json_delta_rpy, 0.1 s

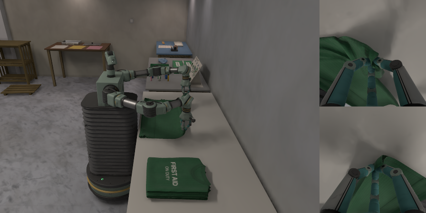R 615 -307 71, 0 0 -100, -100 0 0, 3, tips 0 -3 147, 6 11 146, -6 12 146. L 668 202 134, 7 0 -100, 100 0 7, 2, tips 0 9 146, 6 -7 145, -5 -7 144. Base. Camera 393 -1780 983, 2 90 -44, 100 -1 2

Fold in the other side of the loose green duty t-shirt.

{"right": {"position": {"x": -1.3, "y": 0.3, "z": 3.5}, "grip": 0.00}, "left": {"position": {"x": -2.3, "y": 1.6, "z": 5.8}, "rotation": {"roll": 0.0, "pitch": -0.3, "yaw": 0.0}, "grip": 0.00}}
